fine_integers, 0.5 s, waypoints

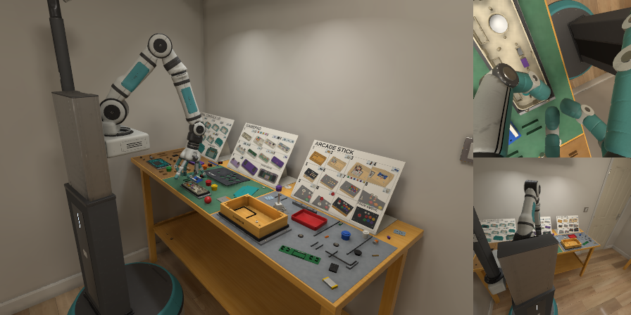R 301 -188 920, -31 4 -95, -17 98 10, 19, tips 0 -17 133, 110 -35 132, 10 14 133, -10 14 133, -111 -36 131. Base. Camera -478 -1296 1465, 68 66 -31, 70 -72 1
30051,-18758,91969,2637,-28188,-986,1872,0,-1718,13302,10980,-3545,13204,1022,1431,13306,-996,1417,13291,-11104,-3620,13087,0,0,0

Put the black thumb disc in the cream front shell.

30165,-19061,88583,2629,-28197,-986,1874,0,-1674,13296,11298,-3658,12884,1022,1396,13302,-998,1382,13286,-11251,-3698,12939,-14,-13,0
